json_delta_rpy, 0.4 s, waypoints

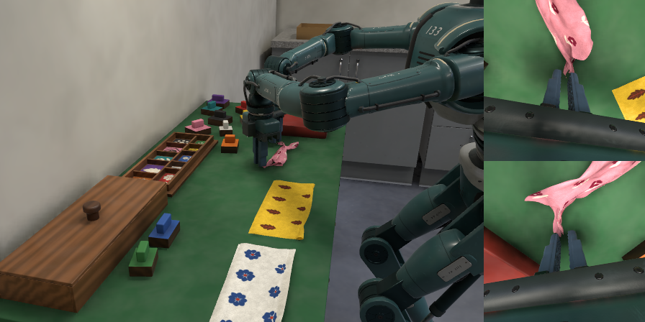R 495 -72 19, 0 1 -100, 49 87 1, 13. L 502 108 20, 0 0 -100, -69 72 0, 12. Base. Camera 275 1178 490, 23 -89 -40, -97 -25 0

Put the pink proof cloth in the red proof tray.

{"right": {"position": {"x": -0.9, "y": -0.2, "z": -1.0}, "grip": 0.09}, "left": {"position": {"x": -0.9, "y": -1.4, "z": -0.9}, "grip": 0.09}}
